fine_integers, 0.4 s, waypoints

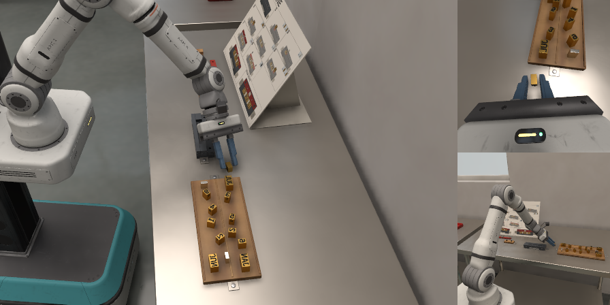R 631 -130 20, 30 -64 -71, -90 -43 0, 23. Base. Camera 663 -1051 955, -3 72 -70, 100 6 3
63066,-12990,1952,21757,-13786,8963,2345,0,0,0

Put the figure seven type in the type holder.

63064,-12981,2082,21755,-13789,8964,45,10,0,0
